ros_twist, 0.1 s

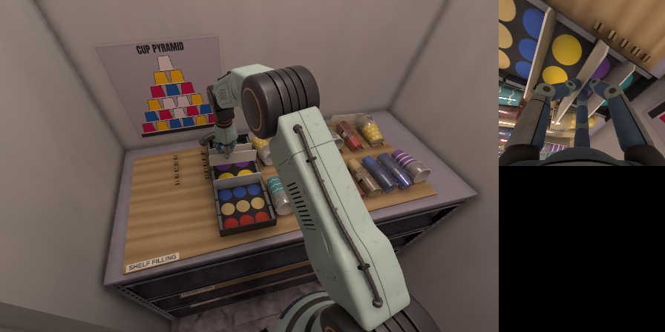R 622 1 119, 2 2 -100, 97 -22 1, 0, tips 0 -10 146, 6 3 146, -5 3 146. Base. Camera 40 177 737, 59 -28 -75, -43 -90 0

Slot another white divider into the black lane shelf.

twist: {linear: {x: 0.000, y: 0.000, z: -0.020}, angular: {x: 0.00, y: 0.00, z: 0.00}}
gripper: {position: 0.021}
thumb: {thumb_x: 0.000, thumb_y: 0.000, thumb_z: 0.000}
index: {index_x: 0.000, index_y: 0.000, index_z: 0.000}
middle: {middle_x: 0.000, middle_y: 0.000, middle_z: 0.000}
cmd_vel: {linear: {x: 0.000, y: 0.000}, angular: {z: 0.00}}
